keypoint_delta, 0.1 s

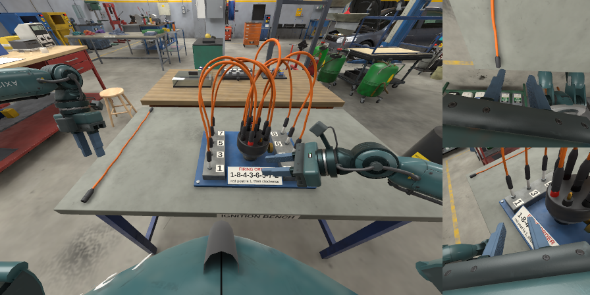R 134 322 272, -79 50 35, 41 1 91, 40. L -396 322 324, 5 93 -35, 98 -11 -15, 40. Base. Head 0 43. Camera 462, 0 68 73, 100 0 0

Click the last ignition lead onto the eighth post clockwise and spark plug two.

R500500500 L475530489488494480486484469 B500500500 E500500
